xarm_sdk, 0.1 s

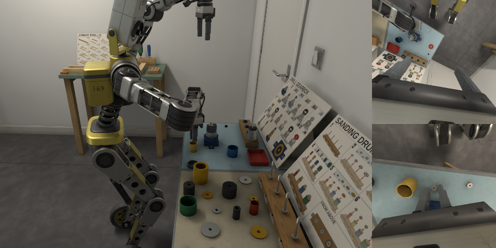R 321 -206 30, 0 0 -100, -8 100 0, 22. L 401 -47 452, 0 0 -100, 0 100 0, 110. Base. Camera 38 -1248 613, 21 88 -43, 97 -23 0
right.set_servo_cartesian([320.7, -206.0, 29.9, 179.9, 0.0, -175.6])
right.set_gripper_position(168)
left.set_servo_cartesian([401.3, -47.1, 452.2, -179.9, 0.1, -180.0])
left.set_gripper_position(850)
base.move(0.0, 0.0, 0.0)

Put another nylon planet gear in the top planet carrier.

right.set_servo_cartesian([320.8, -206.1, 16.5, 179.9, 0.1, -175.7])
left.set_servo_cartesian([401.2, -47.0, 452.2, -179.9, 0.1, -180.0])
base.move(0.1, 0.0, 0.0)
